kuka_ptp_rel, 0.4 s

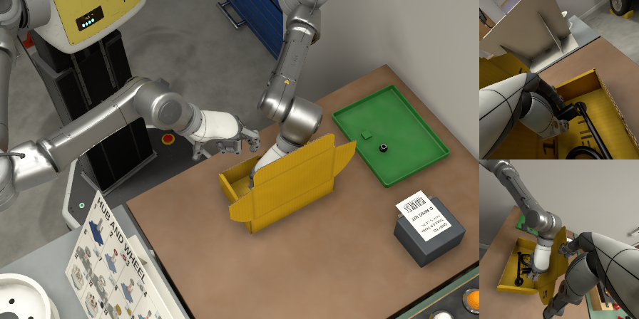R joints 73 54 -69 127 65 -58 37, 565 -31 327, 0 0 -100, 55 84 0, 104, tips 9 -10 133, 26 112 135, 7 113 135, -11 43 72. L joints 46 38 -58 97 78 -58 -34, 592 62 77, 0 1 -100, -3 100 1, 19, tips 15 -32 134, 25 -66 135, 7 -66 135, -11 -47 60. Torso joints 851. Base. Camera 1268 -539 1646, -42 33 -85, 68 73 -5

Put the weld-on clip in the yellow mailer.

R: PTP_REL {A1 0.00, A2 0.02, A3 0.01, A4 0.09, A5 -0.05, A6 -0.03, A7 0.07}
L: PTP_REL {A1 -1.47, A2 -3.50, A3 -1.21, A4 -7.25, A5 0.00, A6 2.60, A7 -5.46}
L: GRIP(3.8)
